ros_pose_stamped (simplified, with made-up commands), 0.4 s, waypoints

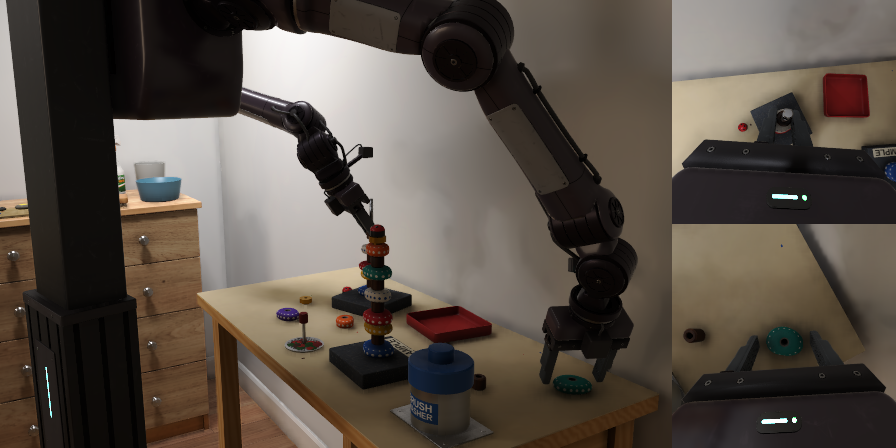R 428 -529 788, 25 31 -92, 77 -63 0, 73. L 501 -32 928, 50 -24 -83, -43 -90 0, 19. Base. Camera -467 -968 1214, 67 72 -20, 73 -68 -2
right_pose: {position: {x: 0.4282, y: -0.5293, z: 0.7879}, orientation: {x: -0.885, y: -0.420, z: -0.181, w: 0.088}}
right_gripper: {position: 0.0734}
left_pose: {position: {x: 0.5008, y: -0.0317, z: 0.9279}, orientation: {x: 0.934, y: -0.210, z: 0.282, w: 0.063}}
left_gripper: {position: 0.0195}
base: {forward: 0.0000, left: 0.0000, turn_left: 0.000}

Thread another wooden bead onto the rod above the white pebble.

right_pose: {position: {x: 0.4284, y: -0.5289, z: 0.7761}, orientation: {x: -0.885, y: -0.420, z: -0.181, w: 0.087}}
left_pose: {position: {x: 0.5001, y: -0.0314, z: 0.9145}, orientation: {x: 0.933, y: -0.210, z: 0.283, w: 0.065}}
left_gripper: {position: 0.0003}
base: {forward: 0.0000, left: -0.0001, turn_left: 0.000}
